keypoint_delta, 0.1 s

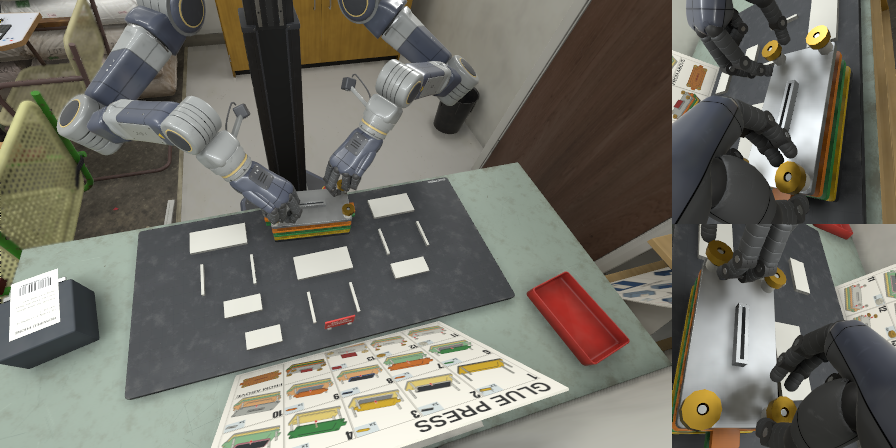R -95 543 371, 0 100 0, 96 0 -27, 33, tips 17 23 125, 24 70 126, 6 70 126, -10 41 64, -21 39 58. L 43 546 458, 0 100 0, 71 0 70, 32, tips 15 -23 124, 24 -70 125, 7 -70 125, -10 -40 66, -21 -39 60. Base. Camera 654, 4 84 54, 100 -5 0

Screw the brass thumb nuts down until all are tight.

R493504492505499500496500503t499501500i500500500m500500500r500500502l501500501 L500502498485499507515500496t500500499i500500500m500500500r500500500l500500500 B500500500
